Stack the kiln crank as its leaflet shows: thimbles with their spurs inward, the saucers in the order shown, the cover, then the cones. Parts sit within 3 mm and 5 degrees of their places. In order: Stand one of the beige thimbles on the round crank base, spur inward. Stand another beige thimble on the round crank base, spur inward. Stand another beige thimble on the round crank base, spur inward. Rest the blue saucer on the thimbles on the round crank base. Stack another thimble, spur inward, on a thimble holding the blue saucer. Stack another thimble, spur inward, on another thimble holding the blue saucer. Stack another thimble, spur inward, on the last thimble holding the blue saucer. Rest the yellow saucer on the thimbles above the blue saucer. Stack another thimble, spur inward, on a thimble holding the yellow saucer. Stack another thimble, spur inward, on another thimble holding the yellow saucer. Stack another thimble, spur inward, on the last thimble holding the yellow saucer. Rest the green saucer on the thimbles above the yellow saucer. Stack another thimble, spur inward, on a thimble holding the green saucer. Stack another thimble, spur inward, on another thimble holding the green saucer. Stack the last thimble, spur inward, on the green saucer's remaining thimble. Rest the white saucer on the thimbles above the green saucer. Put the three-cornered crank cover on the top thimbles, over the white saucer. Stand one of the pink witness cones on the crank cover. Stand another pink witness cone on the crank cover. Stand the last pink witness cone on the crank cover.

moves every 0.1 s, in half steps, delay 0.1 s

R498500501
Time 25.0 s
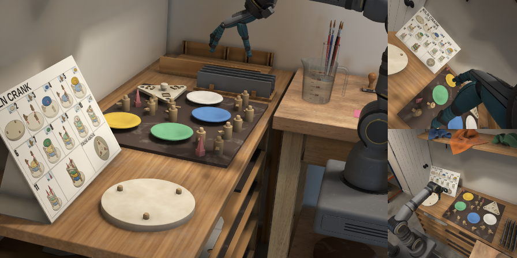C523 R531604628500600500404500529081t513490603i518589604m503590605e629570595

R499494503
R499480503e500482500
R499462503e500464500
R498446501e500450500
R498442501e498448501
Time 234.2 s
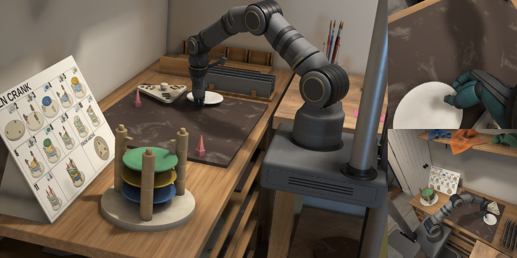C523 R519677730517574565482567428001t513533604i518548604m503545606e555588664

R499478498519502496500
R498462497526502493500
R498450497531500493500
R498436497528500492500
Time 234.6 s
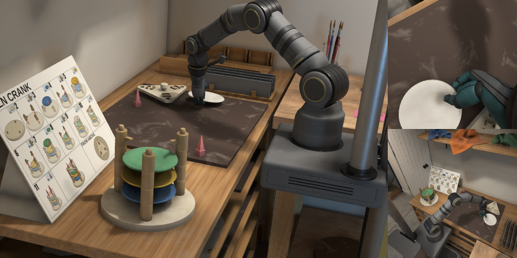C523 R519673730519567571483574435000t514534604i517547604m503545606e554585660

R498424497522502494500
R494420483513508494500t498515494i500495499
R488424468505516497500
R479440442501528497500
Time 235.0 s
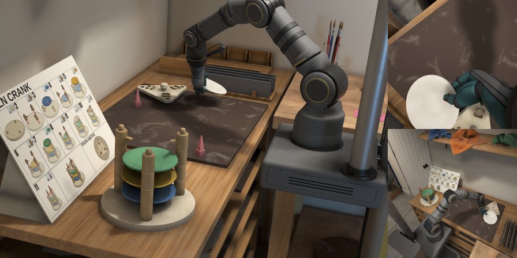C523 R519659728523556580485583447000t515534604i517548604m503543605e554577651

R472456423499538498500
R468470409499544498500
R466474406498546497500
R467476403498548497500t497515494m501493496
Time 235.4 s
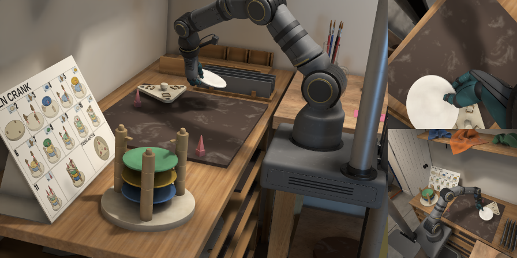C523 R515652717538556574475583450000t515534604i518548604m503543605e553576646

R465478404498548497500
R468478405498548497500
R468478405498546497500
R468476405498546497500
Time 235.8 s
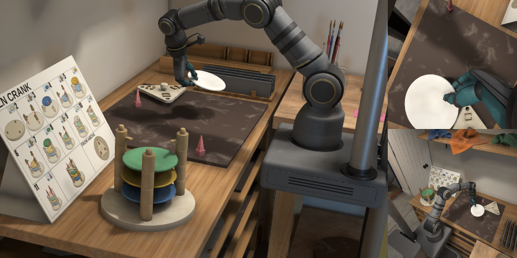C523 R509647697561555557462583460000t515534604i518548604m505544605e549577639

R468476405499548498500t496515493
R469478406497548499500
R469478406497548499500
R469476406496548498500
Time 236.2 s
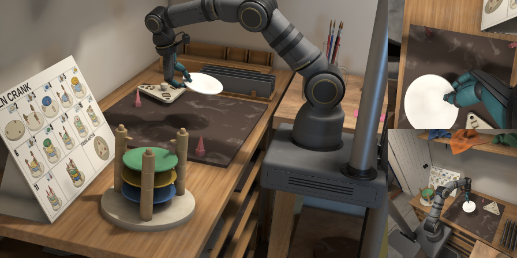C523 R504643679575555536452583471000t515534604i518548604m505544605e546579635

R469476406496548498500e484512477
R471476405496546498500
R472476407497546499500
R472478407497548499500t495515493i500495498
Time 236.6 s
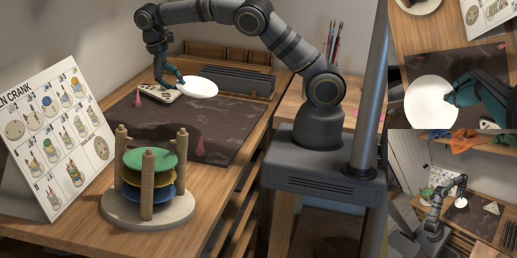C523 R499640663582555515447583483000t515534604i518548604m505544605e544580632

R472478407497548499500
R472476407496548500500
R472476407496548500500
R472476407496548500500
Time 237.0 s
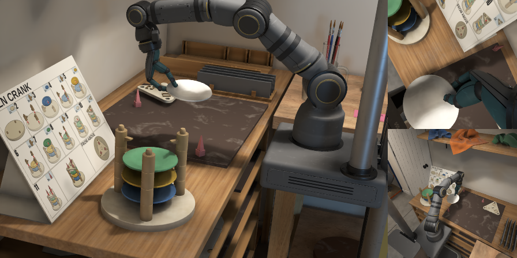C523 R494636646583555490445583498000t514534604i518548604m505544605e544581629

R474476406497546499500
R474476406497546499500
R475476408498548501500
R475476408497548502500
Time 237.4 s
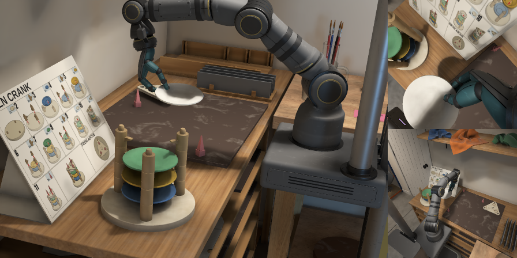C523 R489632628577555466446583512000t514534604i518548604m505544605e544580625

R475476405497548502500
R475476405496548500500
R475476405497548502500
R476476407497548502500
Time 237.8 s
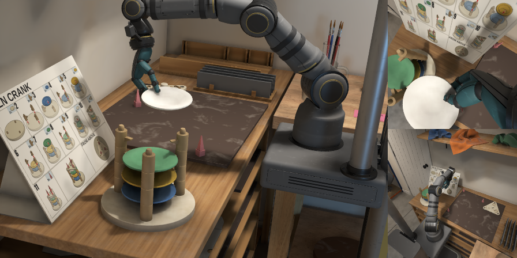C523 R483627608561555442452583528000t514534604i518548604m505544605e547577619

R478476406498546501500
R485482406498546501500e524486462
R492492406498546501500t495515494i500496499m499491495
R510508408497546502500
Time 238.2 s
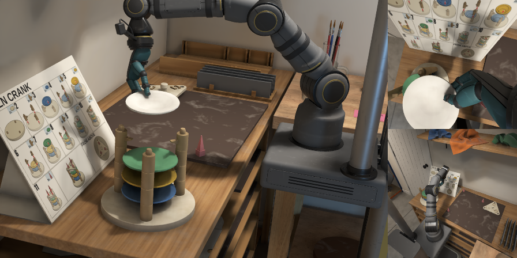C523 R479624592544555429460583539000t514534604i518548604m505544605e550575615

R522524417497542502500
R526538435498534501500
R521544457498522501500
R511540479500512500500
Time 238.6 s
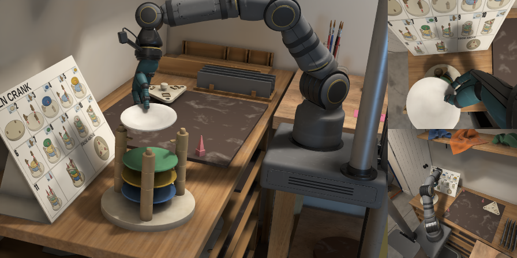C523 R481627576524554419470583547000t513534604i518548604m502544605e558570609

R506528494
R501514502
hold
R499500503
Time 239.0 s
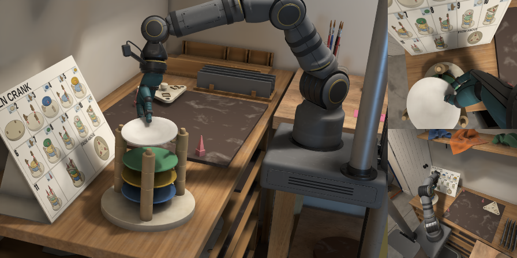C523 R482633573519554418473583548000t513534604i518548605m502544605e559569608

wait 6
R500498504
hold
hold
hold
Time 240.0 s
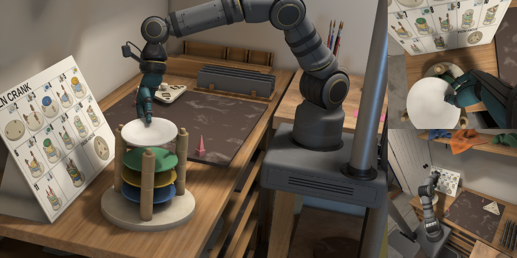C523 R482634574519554418473583548000t513534604i518548605m502544605e559569608

R503510505497500502500
R504522507493500504500
R507530508491500505500
R504530507493500504500
